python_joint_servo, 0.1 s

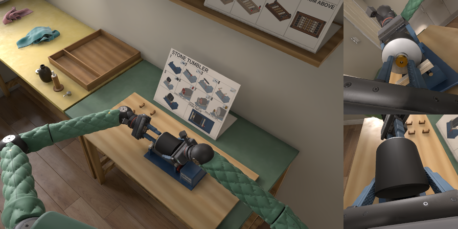R joints 78 35 -78 116 -103 46 -4, 703 123 107, 21 77 -60, 98 -15 16, 96. L joints 62 62 -68 103 -14 60 -148, 719 217 108, -15 -99 0, -54 9 -84, 32. Torso joints 465. Base. Camera -13 -311 1248, 57 35 -74, 52 -86 0
right.servo_j([1.357, 0.603, -1.358, 2.027, -1.803, 0.799, -0.069])
right.gripper.move(0.096)
left.servo_j([1.076, 1.077, -1.189, 1.791, -0.237, 1.054, -2.578])
left.gripper.move(0.032)
torso.move(0.465)
base.move(0.000, 0.000, 0.000)

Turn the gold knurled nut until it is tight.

right.servo_j([1.355, 0.605, -1.357, 2.028, -1.800, 0.796, -0.072])
right.gripper.move(0.087)
left.servo_j([1.159, 1.092, -1.301, 1.794, -0.182, 1.041, -2.181])
left.gripper.move(0.038)
